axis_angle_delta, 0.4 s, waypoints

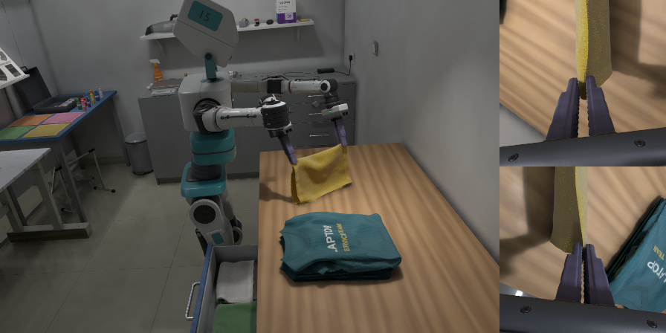R 372 -213 994, 31 -31 -90, 38 -83 42, 4. L 607 -94 994, 14 -39 -91, -42 81 -41, 11. Base. Camera 188 -1645 1697, 0 90 -44, 99 -5 -9

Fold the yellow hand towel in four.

right position: -2.8 5.1 -3.0; rotation: -0.44 -0.48 0.76 0.5; gripper: 0.0
left position: -2.8 5.1 -3.0; rotation: -0.73 0.67 0.10 2.1; gripper: 0.6
